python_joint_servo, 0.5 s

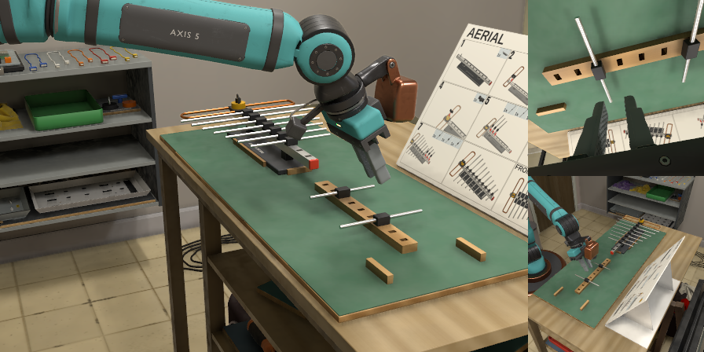R joints 18 3 99 9 53 -19, 750 -202 108, 44 -2 -90, 5 100 1, 21. Base. Camera 145 -1099 502, 39 85 -35, 91 -42 -3
arm.servo_j([0.322, 0.051, 1.728, 0.154, 0.929, -0.339])
arm.gripper.move(0.021)
base.move(0.000, 0.000, 0.000)

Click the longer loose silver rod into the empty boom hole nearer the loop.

arm.servo_j([0.351, 0.069, 1.772, 0.171, 0.871, -0.383])
